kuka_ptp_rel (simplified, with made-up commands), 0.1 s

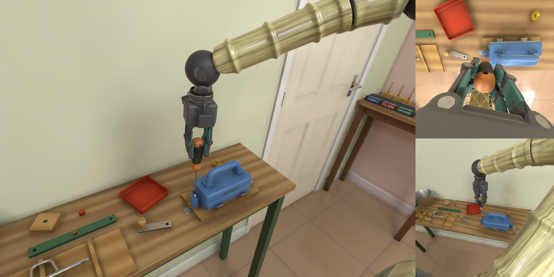R joints 143 32 38 113 -51 -62 71, 658 -155 1109, -1 2 -100, -36 -93 -2, 32. Torso joints 646. Base. Camera 191 196 1514, 65 -54 -53, -60 -80 7

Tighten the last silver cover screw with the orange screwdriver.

PTP_REL {A1 -1.05, A2 0.74, A3 1.57, A4 -0.02, A5 -1.28, A6 -1.35, A7 -9.96}
GRIP(23.1)
